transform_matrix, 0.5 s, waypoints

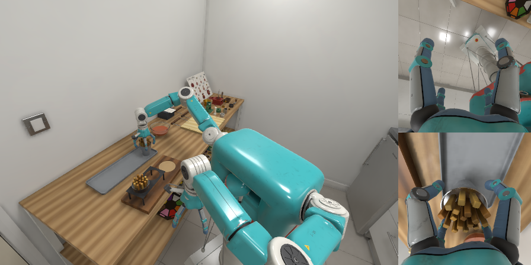R 291 -651 942, -1 0 -100, -22 -98 1, 94, tips 0 -54 123, 54 0 123, 0 54 123, -53 0 123. L 355 -6 1067, 0 0 -100, 0 -100 0, 126, tips 0 73 123, 73 0 123, 0 -73 123, -73 0 123. Base. Camera 583 296 1638, -52 -67 -53, -81 58 6
right matrix: 0.975 -0.222 -0.014 0.291 -0.222 -0.975 -0.002 -0.651 -0.013 0.005 -1.000 0.942; gripper: 0.094; thumb: 0.000 -0.054 0.123; index: 0.054 0.000 0.123; middle: 0.000 0.054 0.123; ring: -0.053 0.000 0.123
left matrix: 1.000 0.000 -0.002 0.355 0.000 -1.000 0.000 -0.006 -0.002 0.000 -1.000 1.067; gripper: 0.126; thumb: 0.000 0.073 0.123; index: 0.073 0.000 0.123; middle: 0.000 -0.073 0.123; ring: -0.073 0.000 0.123
base: 0.000 0.000 0.000

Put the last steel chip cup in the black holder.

right matrix: 0.975 -0.222 -0.014 0.291 -0.222 -0.975 -0.002 -0.650 -0.013 0.005 -1.000 0.943; gripper: 0.073; thumb: 0.000 -0.051 0.123; index: 0.038 0.000 0.123; middle: 0.000 0.040 0.123; ring: -0.039 0.000 0.123
left matrix: 1.000 0.000 -0.001 0.355 0.000 -1.000 0.000 -0.006 -0.001 0.000 -1.000 1.067
